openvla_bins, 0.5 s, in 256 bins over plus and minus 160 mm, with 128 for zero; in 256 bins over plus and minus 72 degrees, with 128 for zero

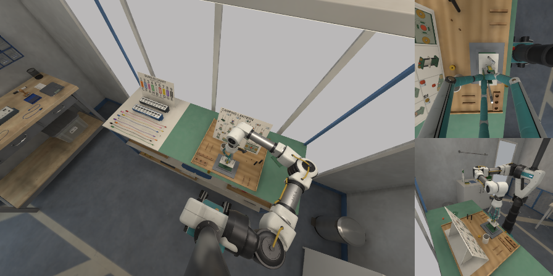R 157 140 1019, 1 50 86, -82 50 -29, 0, tips 0 -6 199, 6 4 200, -4 3 199. Base. Camera 1135, 0 -48 -88

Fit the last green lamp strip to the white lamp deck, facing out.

127 128 132 128 128 128 0 128 127 129 129 129 129 128 128 128 128 128 128
